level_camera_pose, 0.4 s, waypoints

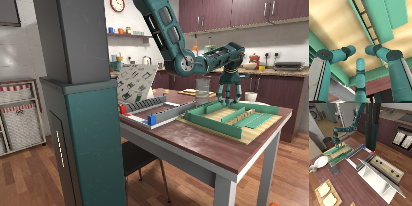R 346 223 802, 0 100 -1, -31 -1 -95, 22, tips 0 -20 152, 17 10 152, -16 10 152. Base. Camera 322, -1 26 97, 100 2 0
R587556451500600499469499405022t500500500i500500500m500500500 B500500500

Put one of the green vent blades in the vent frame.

R594561448500600500468500405023i501500500m499500500
